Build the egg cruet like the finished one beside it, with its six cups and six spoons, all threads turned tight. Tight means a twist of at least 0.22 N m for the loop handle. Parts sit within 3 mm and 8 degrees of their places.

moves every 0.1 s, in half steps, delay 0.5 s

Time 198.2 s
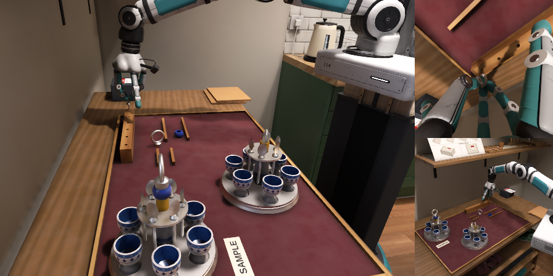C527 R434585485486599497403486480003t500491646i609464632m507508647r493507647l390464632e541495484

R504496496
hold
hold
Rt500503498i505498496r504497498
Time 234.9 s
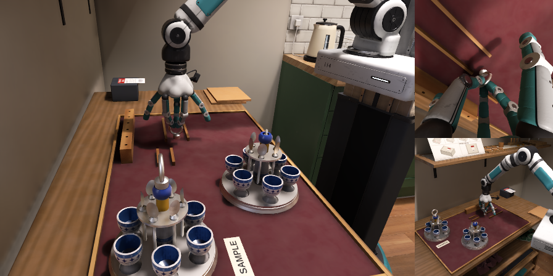C527 R479594448500600500501500400006t500490647i595469642m507509647r493509647l407470643e556466466

R502508500
R500508500
R500504500t500507496r503496498
R502502502t500503498m498497498r501498499
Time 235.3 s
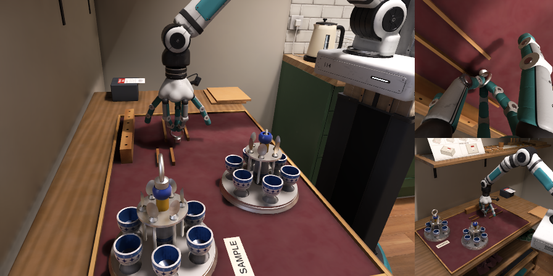C527 R479595448500600500500500400006t500490647i594469643m506509647r493509647l407470643e556466466

Rt500499500m500499500r500500499
Rm501500500r500500499
Rm501501500r500501500
Rt500499499r499501500
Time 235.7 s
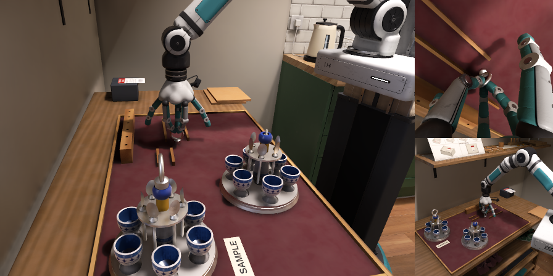C527 R479596448500600500500500400006t500490647i593469643m506509647r493509647l407470643e555467466

Rt500499500m501502500r499501500
Rt500495500i501500499m503505500r497504500l499500499
Rt500492500i510497494m504507499r496506500l490497494
Rt500490500i513496492m505508500r494508500l486495491
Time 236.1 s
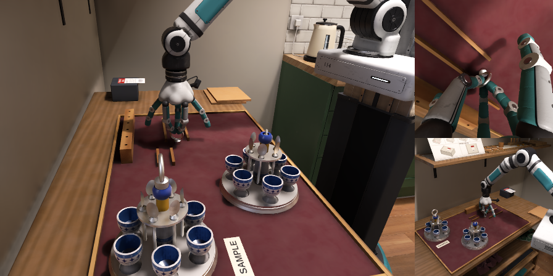C527 R479597448500600500500500400008t500488647i593469643m507509648r492509647l407470643e555467466

Rt500490500i513496491m506509500r494509500
Ri509497492m505506500l492497494
Ri507498494l494498495
Rl495498496
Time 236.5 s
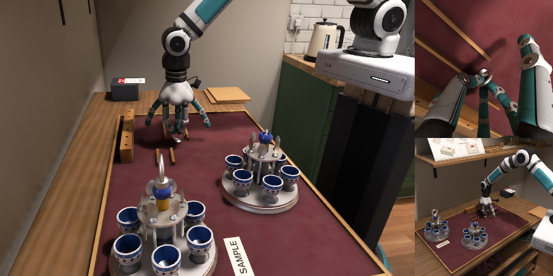C527 R479597448500600500500500400014t500485647i594469643m509512647r491512647l407470642e555467466

Rl496499497
Ri501500499l497499498
hold
hold
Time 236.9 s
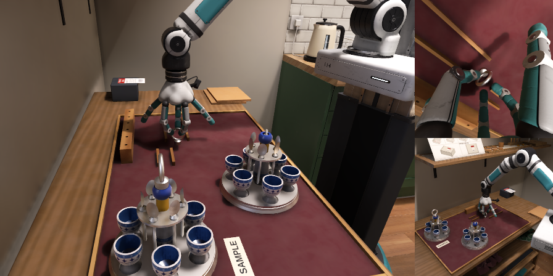C527 R479597448500600500500500400036t500474647i608465633m515521647r485521646l393465633e555467466

R502480500i502499498
R502462502
R504452510
R504454516i500500499
R502480506498498500500
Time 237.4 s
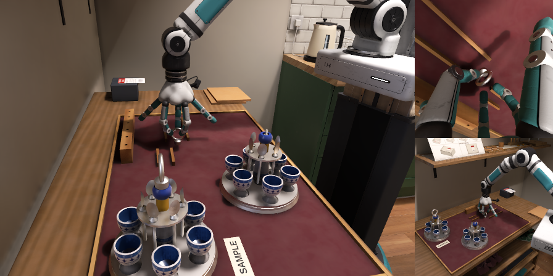C527 R479597448500600500500500400038t500473647i611464631m516522647r484522647l387463629e555467466

R502510496
R502526494
R502526498i500500501
R502516502
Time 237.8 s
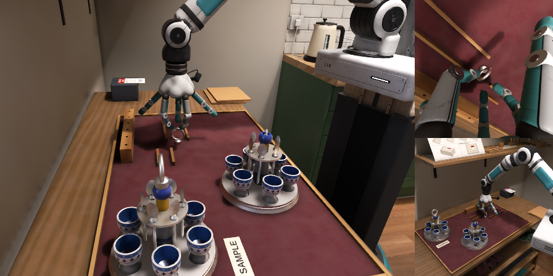C527 R480589449500600500500500400038t500473647i613463629m516522647r484522647l387463629e558462467

R502504502500500502500i500500501
R502498502
hold
R500500502i501500499
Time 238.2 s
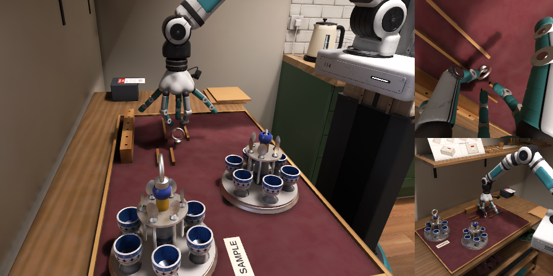C527 R480591448501600499501499400038t500473647i612463629m516522647r484522647l387463629e557464466

R500514502
R502530500
R502542500i502499498
R500546502
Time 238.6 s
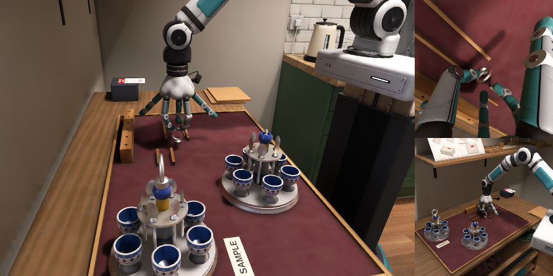C527 R480593449500600499501499400038t500473647i612464630m516522647r484522647l387463629e557465466

R502544502
R502536502500502500500i501500499
R502520502
hold
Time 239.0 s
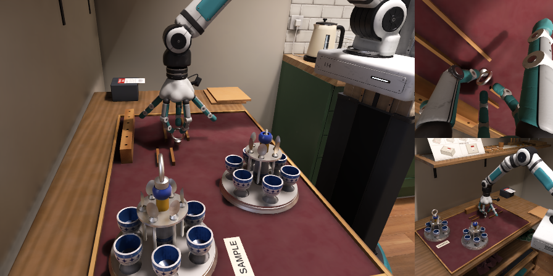C527 R480597448500600499501499400038t500473647i611464631m516522647r484522647l387463629e554468466

hold
Rt500502500m499499500r501499500
Rt500505500m497496500r503496500
Rt500505500
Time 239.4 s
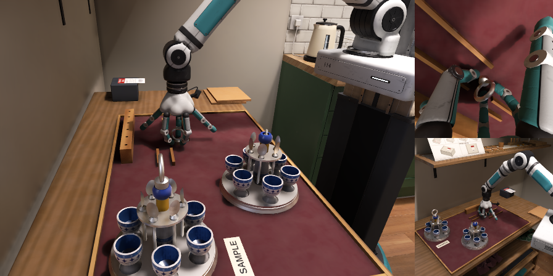C527 R480607449500600500500500400038t500473647i612463630m516522647r484522647l387463629e552473465

Rt500505500m497496500r503496500
R502498500t500505500m497496500r503496500
Rt500505500m497496500r503496500
Rt500505500m497496500r503496500
Rt500506500m497495500r503496500
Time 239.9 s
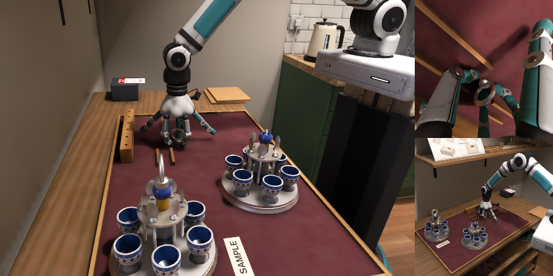C527 R480607449500600500500500400032t500477647i611464631m515520647r486520647l387463629e552473465

Rt500500499m499499500
Rt500504497m497496497r502497497
Rt500508496i499500501m496494496r504495496l503501503
Rt500511494i495501504m495493495r505494495l507502506
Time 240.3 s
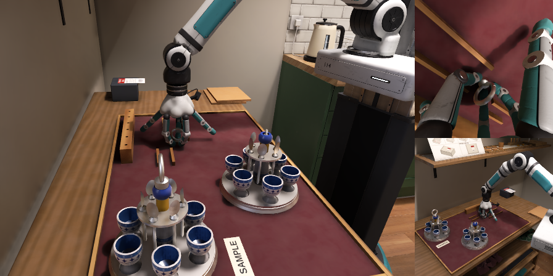C527 R480607449500600500500500400021t500482647i611464631m511515647r489515647l387463629e552473465

Rt500510495i493502506l507502506
Ri493502505l506502505
Ri494502505r504494497l506502505
Rt500506497i494502504m497495497r502496498l506502505
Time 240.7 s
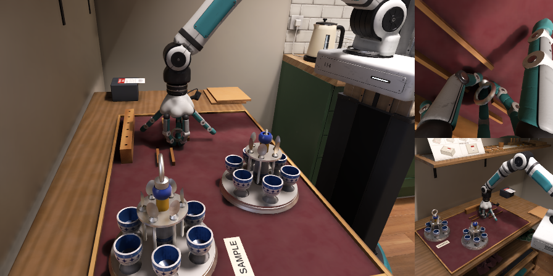C527 R480607449500600500500500400018t500483647i611464631m510514647r490514647l387463629e552473465

Ri495502504
R502494500i498501501r503496498
R504476498
R510454490
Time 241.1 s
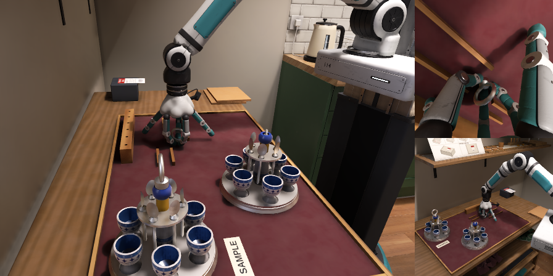C527 R480607449500600500500500400017t500484647i603466637m510514647r490513646l395466636e552473465

R531434465500498500500
R551424437500496500500
R568426418500492500500t500508496m496493497r504495497
R576434412500488500500m496493496r504494496
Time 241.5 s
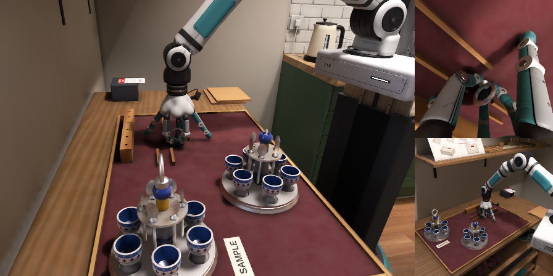C527 R480606448500600500500500400018t500484647i597468642m510514647r490514647l400467640e552472465

R580438414500484500500t500509495i504499497
R580440416500484500500
R582440418500482500500m496493496
R584438420500482500500
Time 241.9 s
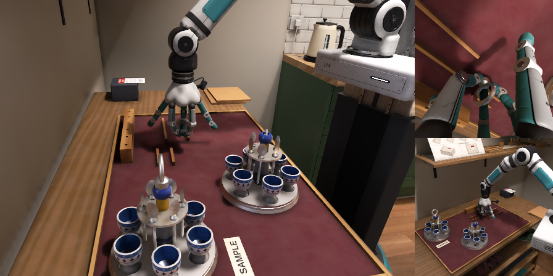C527 R488592439500600500503500400018t500484647i595469643m510514647r490514647l400467640e563459461

R586434424500482500500
R584432426500482500500
R580428432500482500500
R571428442500486498500
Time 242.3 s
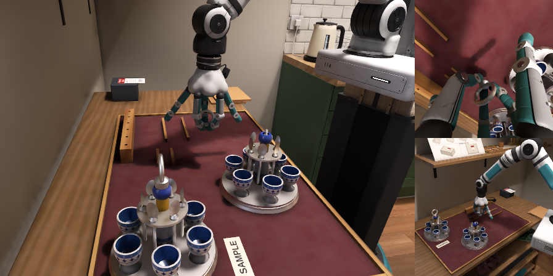C527 R505579419499600500514500401017t500484646i595469643m510514647r490513646l400467640e577448455

R553450459500490498500
R533482477
R514514490500496498500
R504530500
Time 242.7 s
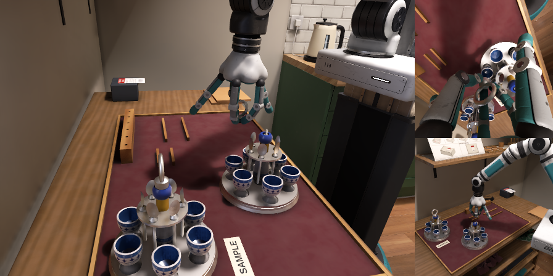C527 R524564402497600501528501404017t500484646i595469643m510514647r490513646l400467640e592440453

R500522504
R500506504498500500500
Rt500507496m497493497r503496498
Rt500506497m497494497r503497498
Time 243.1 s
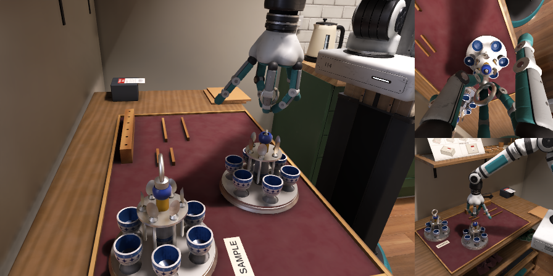C527 R534556394498600501534502406017t500484646i595469643m510514647r490513646l400467640e596438452

hold
Ri506498496r502496498
hold
hold
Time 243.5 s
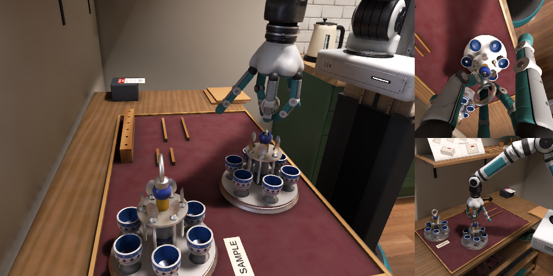C527 R534561394498600501535501406017t500484646i595469643m510514647r490513646l400467640e595439452

hold
R502498504
hold
hold
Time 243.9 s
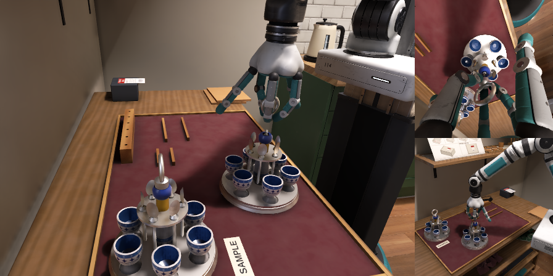C527 R534561394498600500535501406018t500484647i596469643m511514647r490514646l400467640e595439452

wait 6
R500506502
R500516500
R500520500
R500518502
R502512504498500500500
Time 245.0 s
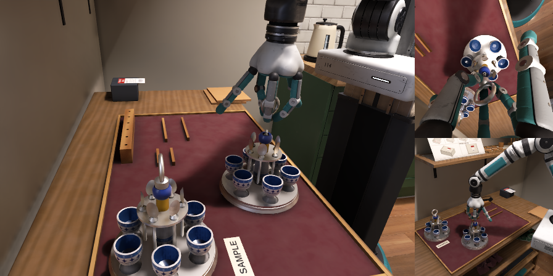C527 R534561394498600500535501406018t500484647i598468641m511514647r490514646l400467640e595439452

R502508504
R502506502
R500506502
R500504502
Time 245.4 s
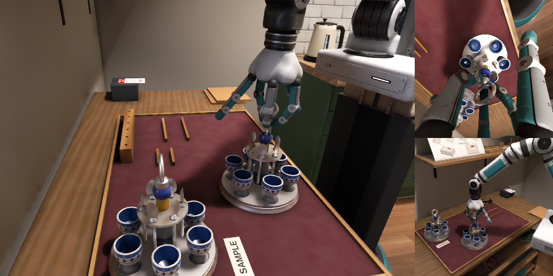C527 R534565394498600501535501406018t500484647i599468641m511514647r490514646l400467640e594440450

R500502502
hold
hold
R502498504
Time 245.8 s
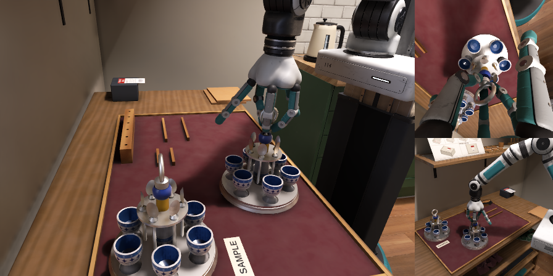C527 R534567394499600500535500406018t500484647i599468641m511514647r490514646l400467640e593441449

hold
Rt500508496m496493496r503496498l499500499
R500502502t500511494m494491495r504494497
R500504502500502500500i501499499l501500500
R502502502500514500500r505493496l504501502
R502500504500530500500l505502503
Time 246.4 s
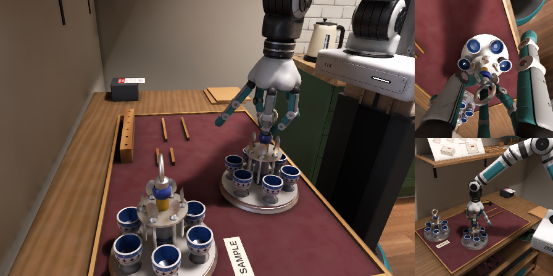C527 R534568394499600500535500406018t500484647i599468641m511514647r490514646l400467640e593441449

R502500504500548500500r504493496l506502503
R502498502500560500500
R502498502500554500500t501512493m492491493r504491495l504501502
R500500502500538500500t501514492m491490493r505490495l504501502
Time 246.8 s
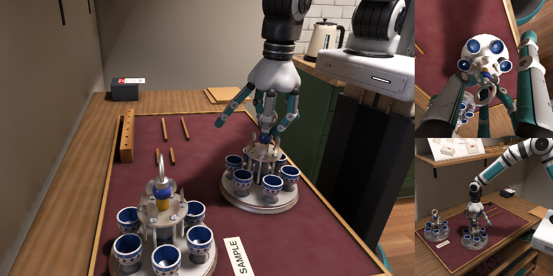C527 R534569394499600500531500405017t500484646i597468642m511514647r491513646l402468640e592441449

R500500502500520500500r505490494
Rt501515491m490489492r505489494
Rt501515491
Rt501515491
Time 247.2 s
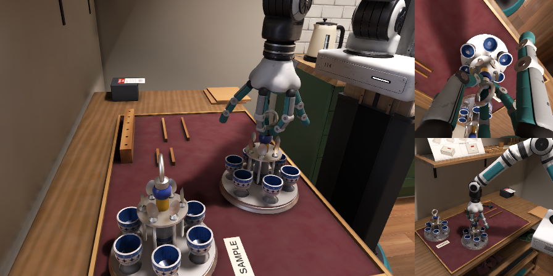C527 R534569394499600501492501400017t500484646i597468642m511513646r491514646l407470643e592442449

Rt501511494i502500499m493492495r504492496
R502498502t500504498i501500500m497497498r501497498
R502496502t500499500m500501500r500501500
R502496500506500498500
R500492498514500496500i499500500m500501500r499500500
R500484494518502496500t500500499i499500501m501501500r499500500
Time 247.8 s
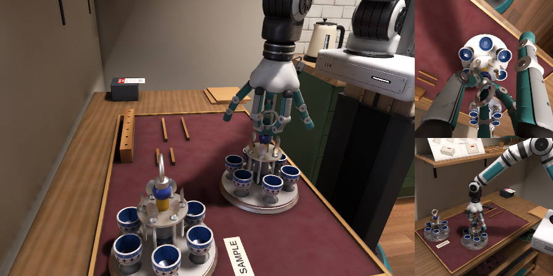C527 R534569394499600501484501401016t500485646i597468642m511513646r491514646l410471645e592442448

R500478492520500496500t500497499i501499499m502502500r498502500l498500499
R500480492522500495500t500493499i505498497m504505500r496505500l491497495
R500486490520500494500t500490500i511497492m505508500r494508500l485495491
R506492488514500496500t500489501i512497491m506510500r493509500l485495490
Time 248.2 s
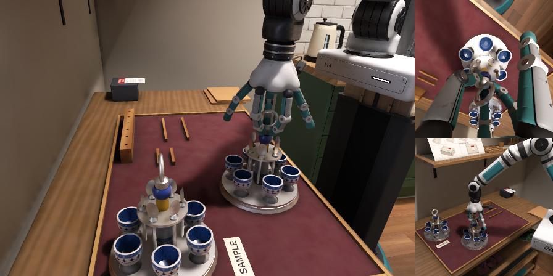C527 R534568394500600504484504401020t500482647i597468642m512514647r491515647l410471645e591443447

R514498486508500498500t500489500i510497492m506510500r492510500l488496491
R521500478t500491500m505508500r494508500l491497493
R521500472i504499496r496505500l494498495
R511500462500498500500
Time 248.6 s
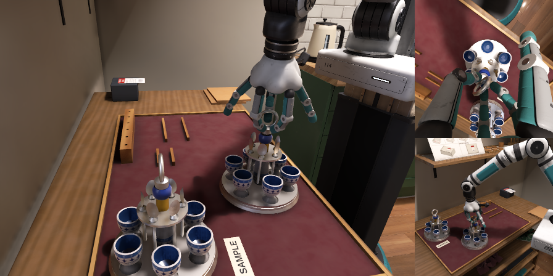C527 R534565392503598520484520403029t500477646i600467640m514517647r488518646l405469642e590447441

R497500454i503499497l499500499
R479500461500498500500l497499497
R465498477t500503499
R456498499498496500500t500504499l497499497
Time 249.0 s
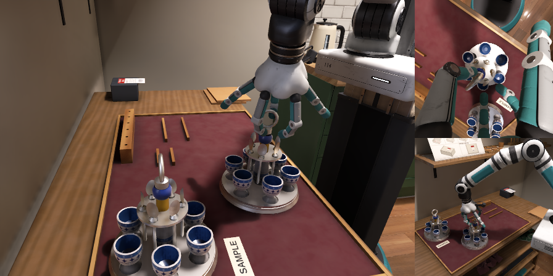C527 R537564387504597525484526405054t500464646i610464632m521528647r480528646l389464631e590449437

R458498519t500503500i503499497
R471498537500496500500
R489498548500494500500
R513498548500494502500t500496501
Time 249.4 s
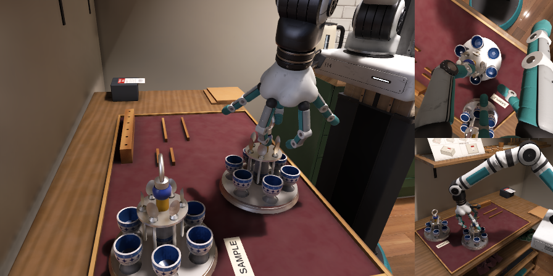C527 R535565379504596526485526405059t500461647i611464631m522530647r479530646l389464631e587455432

R531498543500494502500t500495502
R545498525500494500500t500494501
R552498505500494500500t500495501
R546500483500494500500t500495501
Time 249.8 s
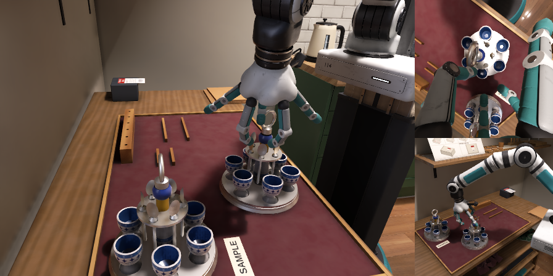C527 R527565383503597526488526404054t500468645i611464631m522530647r479530646l388464630e585454435

R535498467500494500500
R513498456500492500500t500501500
R493498456500492498500
R475498467500492498500t500505499
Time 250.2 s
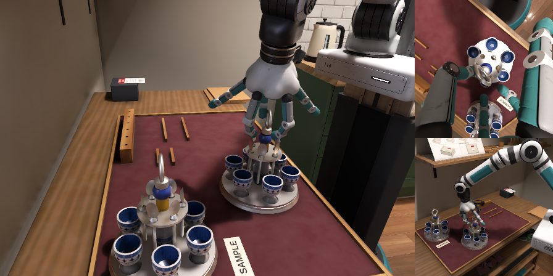C527 R534565389502597526493526404057t500464646i612464630m522530647r479530646l388464630e590448438

R462498483498490500500t500506499
R460498505498488502500t500505499
R463498525500488500500t500503499
R479498540500490500500
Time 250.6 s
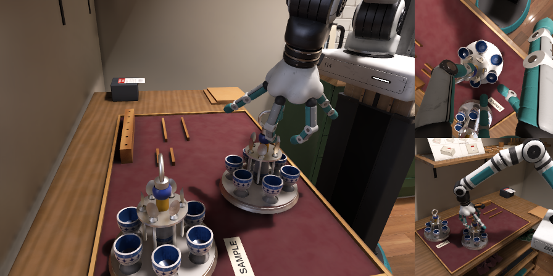C527 R540565382500596526498526404061t500458648i612464630m522530647r479530646l388464630e591451434

R497498550498490500500
R519498548500488500500t500496501
R537498541500486500500
R550500521500486500500t500495501
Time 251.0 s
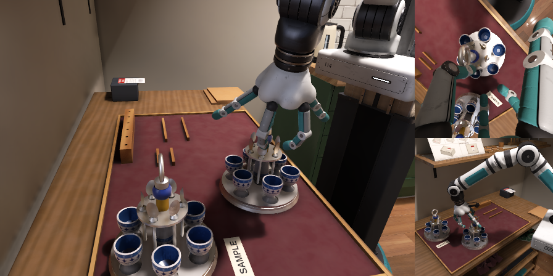C527 R532565379498597526506526404056t500465646i612464630m522530647r479530646l388464630e588454433

R554500501500488500500t500495501
R547498479500488500500
R533496465500486500500
R511498458500484500500t500502500
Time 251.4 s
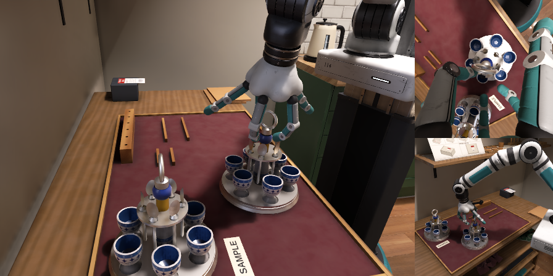C527 R532565388496597526514526404055t500467645i612464630m522530647r479530646l388464630e591448439

R491500460500484500500t500504500
R473498471500484500500
R462498489498484500500t500505499
R462498513498484500500
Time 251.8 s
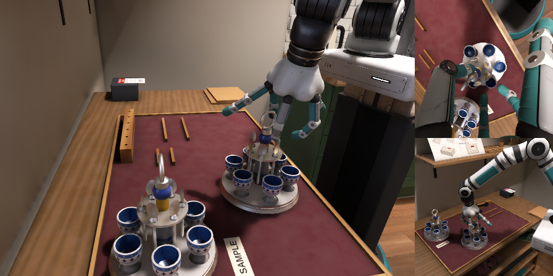C527 R542565387493597525524526406060t500459647i612464630m522530647r479530646l388464630e596446438

R469498531500482500500
R485498546500482500500
R503498552500482502500t500497501
R525498551500482502500t500496501
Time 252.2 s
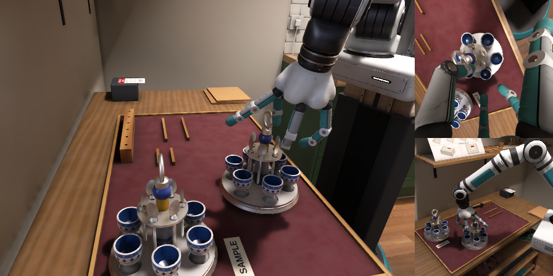C527 R539565379491596525535526410058t500462647i612464630m522530647r479530646l388464630e594449434

R541498539500480500500t500496501
R552498519500480500500t500496501
R554498501500480500500
R545498479500480500500
